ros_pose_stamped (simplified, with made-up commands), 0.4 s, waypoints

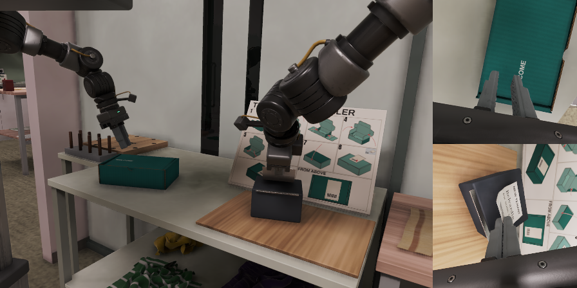R 333 -437 140, 64 -4 -76, 76 -5 64, 0. L 580 64 113, 6 -37 -93, -100 1 -7, 20. Base. Camera -385 -404 350, 96 16 -22, 17 -99 3
right_pose: {position: {x: 0.3325, y: -0.4369, z: 0.1397}, orientation: {x: 0.685, y: 0.643, z: 0.233, w: 0.251}}
right_gripper: {position: 0.0000}
left_pose: {position: {x: 0.5802, y: 0.0644, z: 0.1134}, orientation: {x: 0.687, y: -0.701, z: 0.155, w: 0.110}}
left_gripper: {position: 0.0197}
base: {forward: 0.0000, left: 0.0000, turn_left: 0.000}

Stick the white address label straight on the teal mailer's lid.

right_pose: {position: {x: 0.3562, y: -0.4333, z: 0.2050}, orientation: {x: 0.684, y: 0.644, z: 0.234, w: 0.250}}
left_pose: {position: {x: 0.5802, y: 0.0640, z: 0.1136}, orientation: {x: 0.687, y: -0.701, z: 0.155, w: 0.110}}
base: {forward: 0.0000, left: 0.0000, turn_left: 0.001}
